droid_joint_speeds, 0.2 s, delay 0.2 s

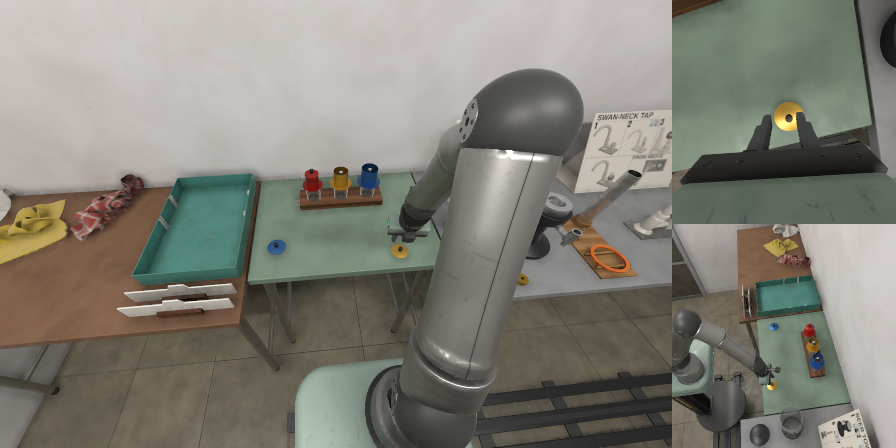R joints 18 26 3 127 0 12 -5, 483 -110 71, 26 -4 -97, -17 -98 -1, 35. Torso joints 517. Base. Camera 9 142 725, 64 -6 -76, -9 -100 0

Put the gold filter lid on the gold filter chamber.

[0.04, 0.02, 0.02, 0.01, -0.01, -0.03, -0.02, 0.69, 0.000, 0.000, 0.000, 0.00]
